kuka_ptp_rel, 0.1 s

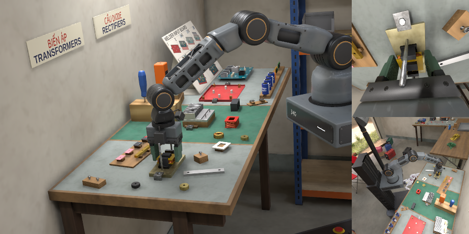R joints -2 61 63 0 56 -53, 650 21 36, 0 0 -100, -82 57 0, 62. Torso joints 501. Base. Camera 948 1360 644, -23 -91 -33, -95 28 -10

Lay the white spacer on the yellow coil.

PTP_REL {A1 0.00, A2 -1.15, A3 0.35, A4 0.00, A5 0.78, A6 0.00}
